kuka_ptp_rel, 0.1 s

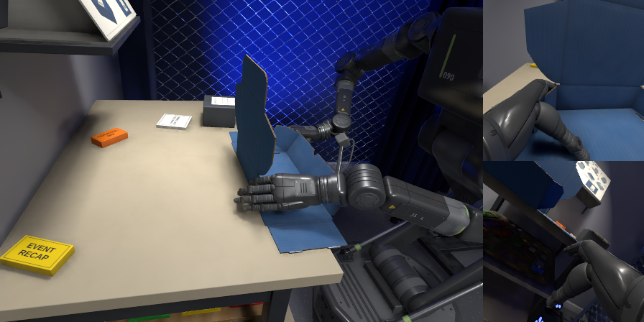R joints 26 59 -80 113 -52 -60 115, 423 -244 732, 62 2 -79, 79 2 62, 96, tips 15 -12 123, 21 106 124, 4 106 125, -13 107 122, -28 103 103. L joints 20 12 -15 92 31 -35 34, 594 94 823, 38 -67 -64, -92 -23 -30, 96, tips 25 34 112, 21 -77 124, 4 -106 125, -14 -121 117, -32 -112 97. Torso joints 269. Base. Camera 780 648 1234, -19 -84 -50, -98 18 8

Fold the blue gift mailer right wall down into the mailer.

R: PTP_REL {A1 0.58, A2 0.93, A3 0.86, A4 1.52, A5 1.46, A6 0.67, A7 -0.08}
R: GRIP(95.8)
L: PTP_REL {A1 -0.01, A2 -0.03, A3 0.01, A4 0.03, A5 -0.06, A6 -0.02, A7 0.01}
